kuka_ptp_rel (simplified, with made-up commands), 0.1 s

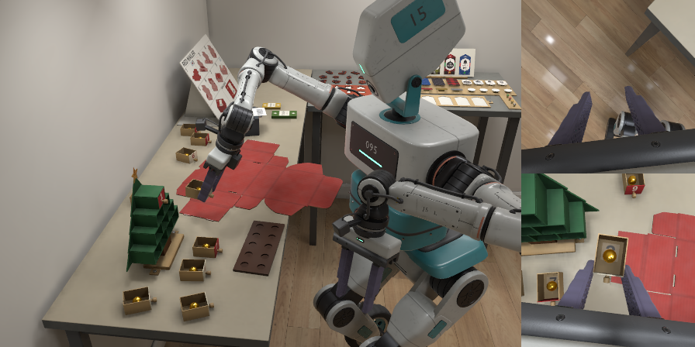R joints 123 30 -115 98 93 -87 107, 532 -212 911, 30 -29 -91, -70 -71 0, 46. L joints 130 67 -114 129 100 -89 79, 374 287 883, 16 6 -98, 35 -94 0, 57. Torso joints 218. Base. Camera 851 926 1649, -34 -79 -50, -91 41 -3

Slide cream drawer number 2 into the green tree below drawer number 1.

R: PTP_REL {A1 -0.89, A2 -3.95, A3 0.85, A4 -3.58, A5 0.15, A6 -0.22, A7 -0.52}
R: GRIP(43.4)
L: PTP_REL {A1 -0.16, A2 0.03, A3 -0.12, A4 0.11, A5 -0.23, A6 0.18, A7 0.08}
SET_torso({t1 1.5})
